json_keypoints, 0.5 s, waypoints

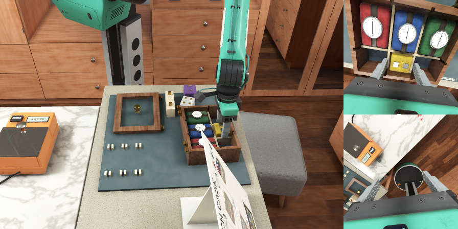R 575 60 347, 0 0 -100, 0 -100 0, 110. L 294 772 67, 0 0 -100, -79 -62 0, 64. Base. Camera 1043 1043 796, -64 -40 -66, -54 84 1
{"right": {"points": [575.1, 59.8, 467.2, 574.9, 124.7, 347.2, 574.9, -5.3, 347.3]}, "left": {"points": [294.6, 771.6, 186.6, 261.3, 745.6, 66.6, 327.6, 797.6, 66.6]}, "base": [0.0, 0.0, 0.000]}

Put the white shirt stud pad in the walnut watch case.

{"right": {"points": [575.2, 59.7, 467.3, 574.9, 124.7, 347.2, 574.9, -5.3, 347.3]}, "left": {"points": [288.6, 761.4, 216.6, 255.7, 735.9, 96.4, 321.8, 788.1, 96.8]}, "base": [0.0, 0.2, -0.001]}
